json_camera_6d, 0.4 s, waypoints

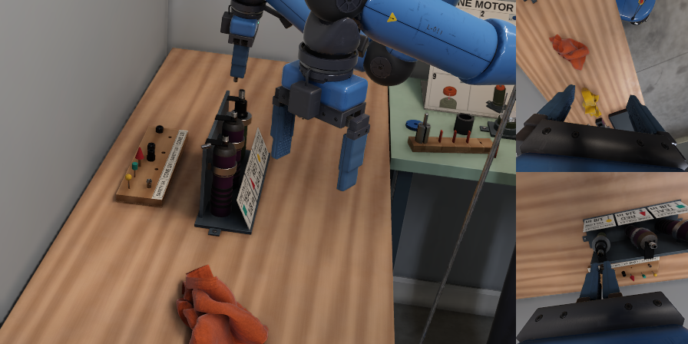R -40 -211 1688, -14 84 52, -13 51 -85, 10. L 69 -12 1023, -8 86 50, 75 38 -54, 94. Base. Camera 881, 8 -86 -50
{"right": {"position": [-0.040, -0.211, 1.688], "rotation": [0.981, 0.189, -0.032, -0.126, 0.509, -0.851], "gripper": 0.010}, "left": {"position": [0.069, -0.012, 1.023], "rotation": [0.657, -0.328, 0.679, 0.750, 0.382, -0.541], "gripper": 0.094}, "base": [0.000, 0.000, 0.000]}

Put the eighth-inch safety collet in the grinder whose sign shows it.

{"right": {"position": [-0.027, -0.195, 1.697], "rotation": [0.987, 0.154, -0.054, -0.124, 0.495, -0.860], "gripper": 0.000}, "left": {"position": [0.069, -0.012, 1.024], "rotation": [0.657, -0.328, 0.679, 0.750, 0.382, -0.541], "gripper": 0.094}, "base": [0.000, 0.000, 0.000]}
